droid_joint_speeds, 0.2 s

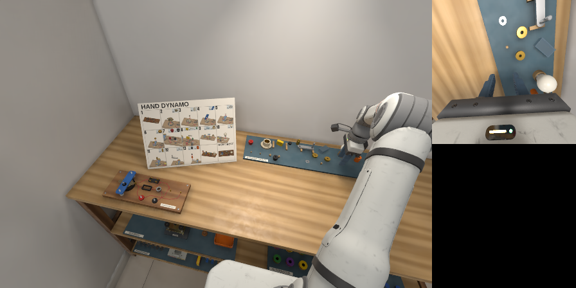R joints 21 50 76 0 55 -104, 667 -237 87, -1 0 -100, 99 -13 -1, 39. Torso joints 556. Base. Camera 3 169 730, 69 16 -71, 23 -97 0

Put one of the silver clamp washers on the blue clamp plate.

[0.28, 0.42, -0.80, 0.05, 0.36, 0.12, 0.65, 0.000, 0.000, 0.000, 0.00]
